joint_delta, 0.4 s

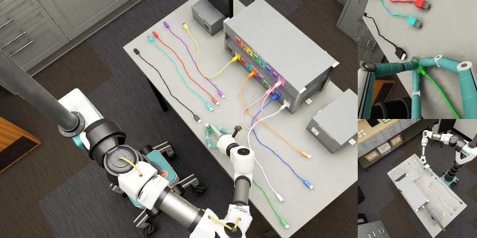R joints 74 76 -119 108 -29 35 -113, 390 -155 15, 4 81 -59, -3 -59 -81, 6, tips 0 -5 196, 11 4 198, -11 4 198. Torso joints 396. Base. Camera 144 -611 1428, 11 38 -92, 79 -60 -15

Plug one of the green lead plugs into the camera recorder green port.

R530534509540476488566509t500512495i475488488m527489488 B500500500
